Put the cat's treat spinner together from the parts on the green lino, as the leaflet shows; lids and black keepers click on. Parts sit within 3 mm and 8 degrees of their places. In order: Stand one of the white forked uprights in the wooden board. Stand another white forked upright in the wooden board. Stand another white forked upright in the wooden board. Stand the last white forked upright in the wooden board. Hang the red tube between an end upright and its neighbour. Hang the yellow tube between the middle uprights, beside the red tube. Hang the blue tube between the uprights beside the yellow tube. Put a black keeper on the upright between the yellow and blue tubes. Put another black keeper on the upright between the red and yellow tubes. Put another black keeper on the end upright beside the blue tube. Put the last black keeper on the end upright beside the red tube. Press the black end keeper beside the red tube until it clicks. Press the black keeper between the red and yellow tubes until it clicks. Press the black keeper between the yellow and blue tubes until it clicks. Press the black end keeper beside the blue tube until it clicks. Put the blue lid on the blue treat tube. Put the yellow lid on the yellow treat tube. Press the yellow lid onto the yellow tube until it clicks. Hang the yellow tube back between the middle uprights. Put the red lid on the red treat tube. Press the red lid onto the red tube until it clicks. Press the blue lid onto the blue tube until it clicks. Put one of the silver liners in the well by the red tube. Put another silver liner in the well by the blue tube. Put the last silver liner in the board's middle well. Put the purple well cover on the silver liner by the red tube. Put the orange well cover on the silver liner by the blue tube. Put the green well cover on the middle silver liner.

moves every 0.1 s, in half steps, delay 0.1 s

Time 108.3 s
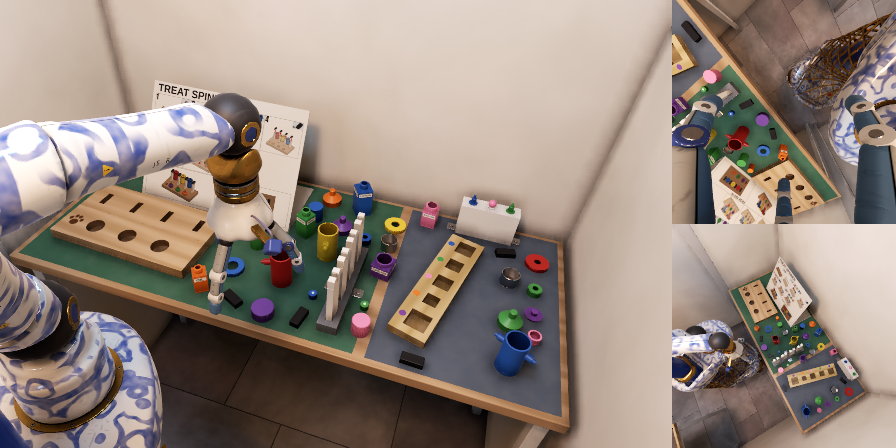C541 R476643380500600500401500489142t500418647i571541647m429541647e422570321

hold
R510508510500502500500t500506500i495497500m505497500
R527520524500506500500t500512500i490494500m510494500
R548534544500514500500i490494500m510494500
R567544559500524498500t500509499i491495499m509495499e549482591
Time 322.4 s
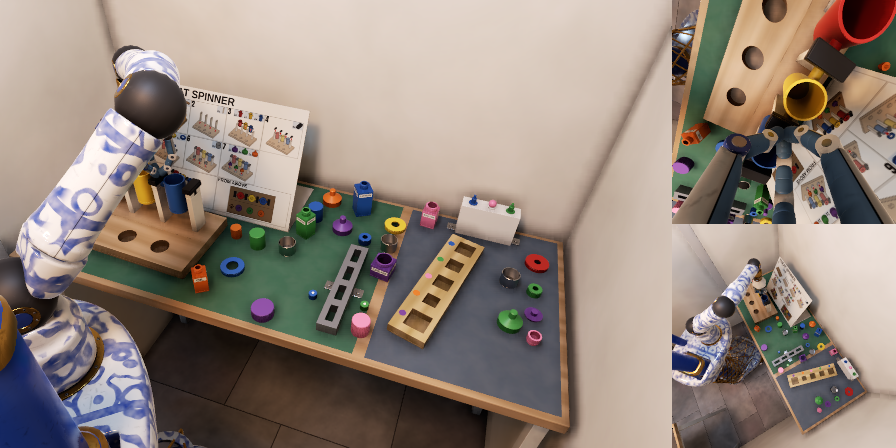C541 R412672482500600501535499594000t500493646i506504646m494504646e443590410

R500536502
hold
hold
R500512502
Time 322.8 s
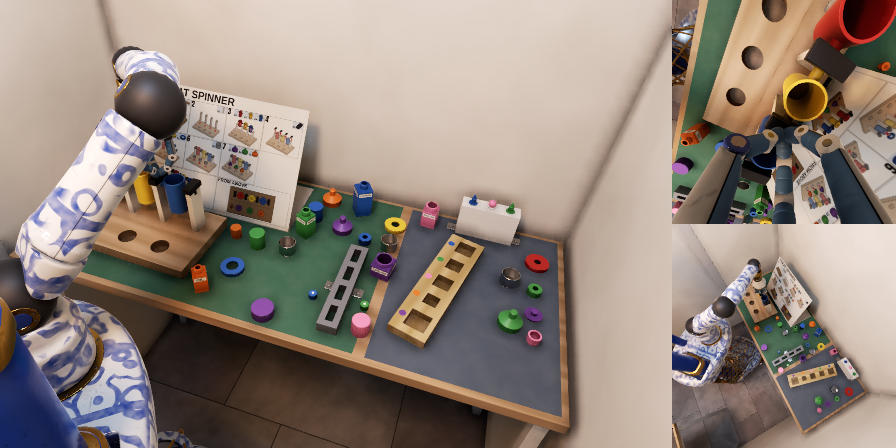C541 R412672482500600501535499594000t500494645i506503646m494503646e443590410

R506488499
R529476491
R557470478t500509496
R578482470
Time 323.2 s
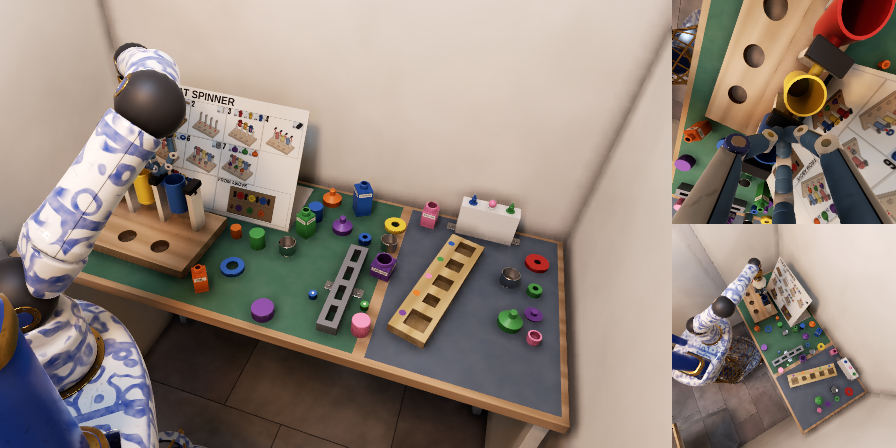C541 R416669481500600500535500594000t500493646i506503646m494503646e445589405

R582496471
R569508476
R549518481
R527522491
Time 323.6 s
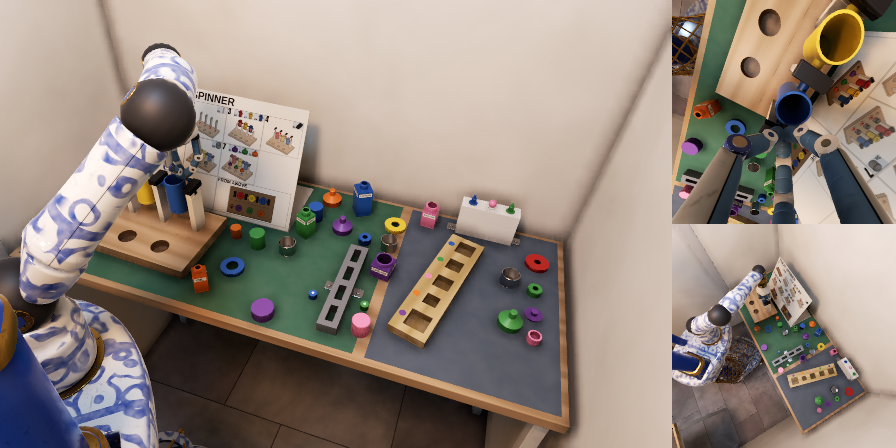C541 R431669475500600500535500594000t500493647i506503647m494503647e450589398

R510520496t500503499i495498498m505498498
R500518500i496498498m504498498
R498520500t500503498
R500526502t500506497i492495495m508495495
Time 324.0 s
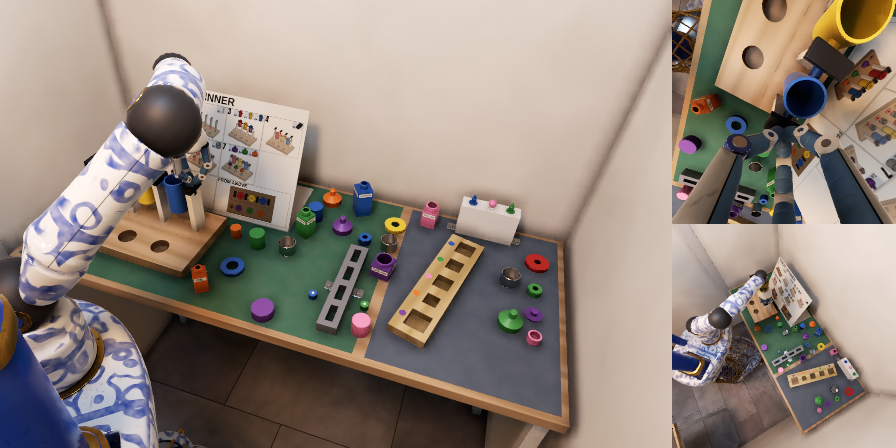C541 R433672474500600500535500594000t500493647i506503647m494504647e451590398

R500530502t500509495i488493493m512493493
R500534500
R500536500
hold
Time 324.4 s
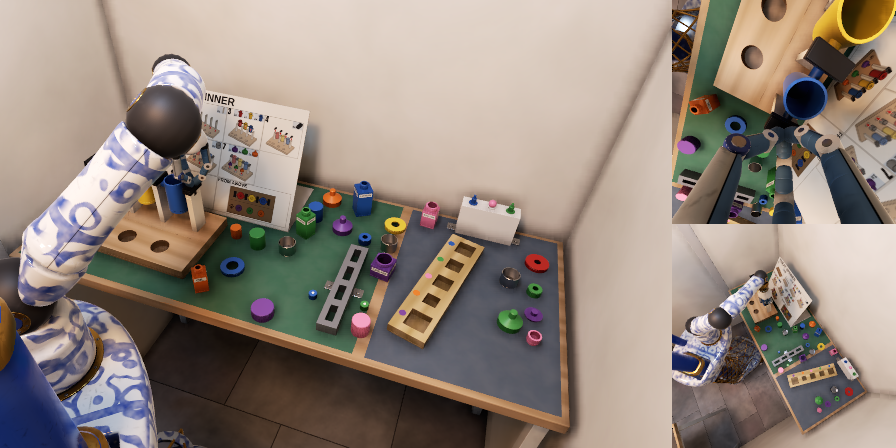C541 R433672474500600501535499594000t500494646i506504646m494504646e451590398

R501502504500500500500
hold
hold
hold
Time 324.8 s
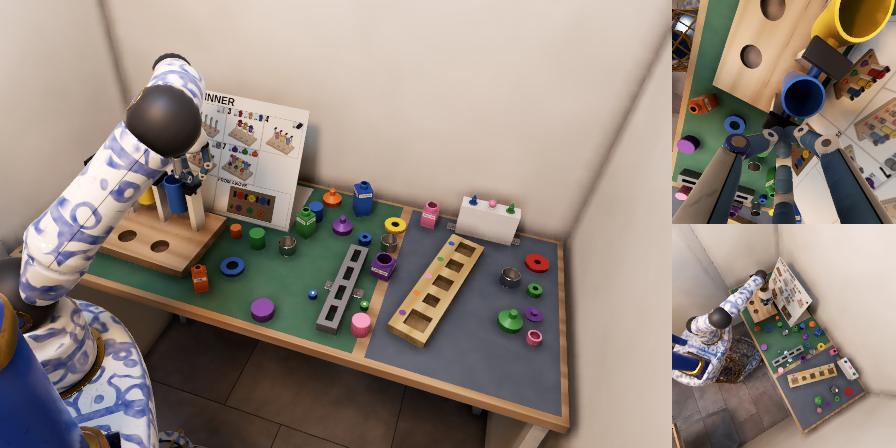C541 R433672475500600501535499594000t500493646i506503646m494503646e451590397

hold
R500490500
R500476498
R500478498
